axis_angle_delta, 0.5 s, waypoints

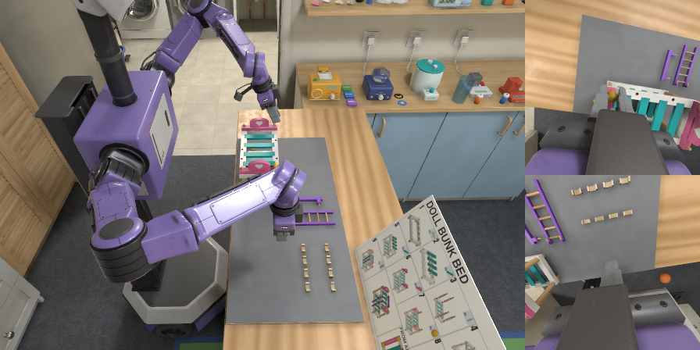R 480 -320 190, 0 0 -100, 0 -100 0, 0. L 480 153 217, 34 0 -94, -1 -100 0, 20. Base. Camera 433 -801 926, 0 69 -72, 100 -1 -1

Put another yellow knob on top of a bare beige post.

right position: 0.0 0.0 0.0; rotation: 0.96 0.19 -0.18 0.3
left position: 0.0 0.0 -0.5; rotation: -0.25 -0.13 0.96 0.2; gripper: 0.0
base: 0.0 0.0 0.0
